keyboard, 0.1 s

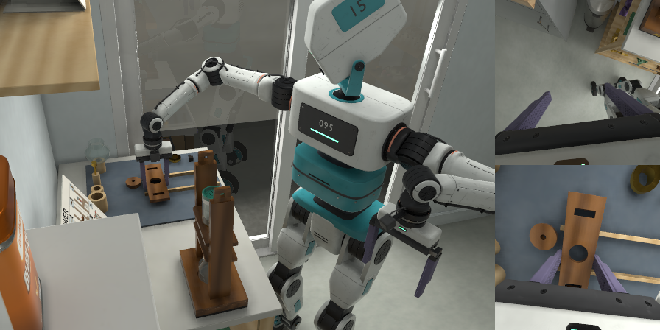R -295 1011 1405, 0 100 0, 95 0 30, 71. L 382 775 755, 0 100 0, -69 0 72, 128. Base. Camera 1042, 3 54 84, 100 -5 0

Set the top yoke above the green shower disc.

R> r5 x10
